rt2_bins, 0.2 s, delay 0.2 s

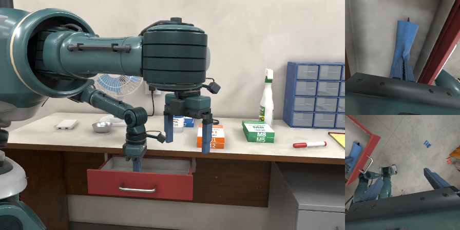R 298 -357 238, 0 0 -100, 0 -100 0, 110. L 370 -75 39, 1 0 -100, -81 -59 -1, 3. Base. Camera -247 -827 469, 71 67 -22, 69 -72 1

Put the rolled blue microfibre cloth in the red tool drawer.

0 128 128 128 128 128 128 0 127 127 127 128 129 128 245 128 128 128
